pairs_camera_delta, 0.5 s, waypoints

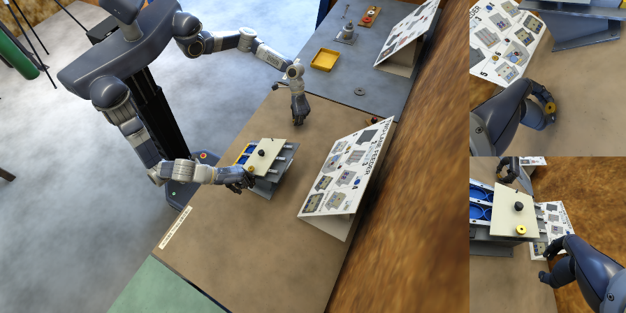R 35 112 906, 50 66 56, 83 -55 -10, 31, tips 14 24 124, 23 69 125, 7 69 125, -10 40 66, -21 39 59. L 300 -176 1244, 9 53 85, -22 -82 53, 19, tips 15 -28 124, 24 -62 126, 6 -61 124, -10 -40 59, -21 -40 53. Base. Camera 1008, -10 -53 -84

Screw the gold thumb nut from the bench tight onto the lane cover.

R: position x=+0 y=+0 z=+0 grip=-1 thumb thumb_x=+0 thumb_y=+0 thumb_z=+0 index index_x=+0 index_y=+0 index_z=+0 ring ring_x=+0 ring_y=+0 ring_z=+0 little little_x=+0 little_y=+0 little_z=+0 | L: position x=-66 y=+17 z=-86 rotation rx=-7.0 ry=+3.8 rz=-10.2 grip=-15 thumb thumb_x=+2 thumb_y=-13 thumb_z=-3 index index_x=-2 index_y=+9 index_z=-3 middle middle_x=+0 middle_y=+4 middle_z=-2 ring ring_x=-1 ring_y=-2 ring_z=-3 little little_x=+0 little_y=-1 little_z=-2 | base forward=+0 left=+0 turn_left=+0.0
